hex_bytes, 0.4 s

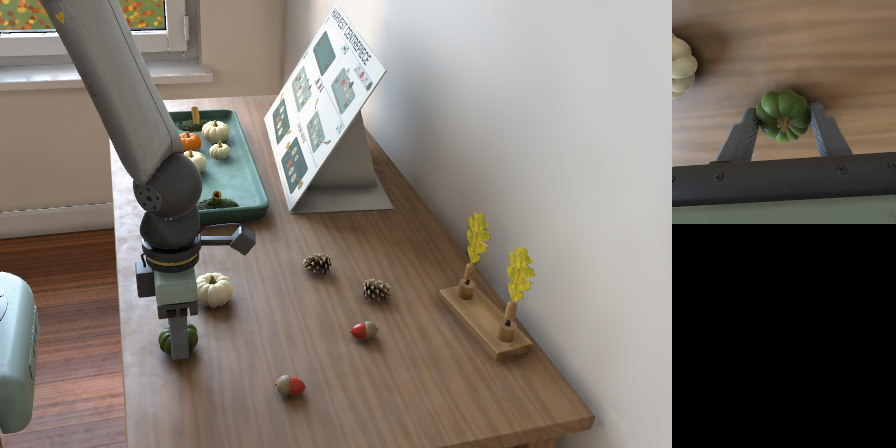R -169 612 703, 0 100 0, 26 0 -96, 49. Camera 635, 3 52 85, 100 -6 0

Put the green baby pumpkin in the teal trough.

7F97FA5E0800800800A03
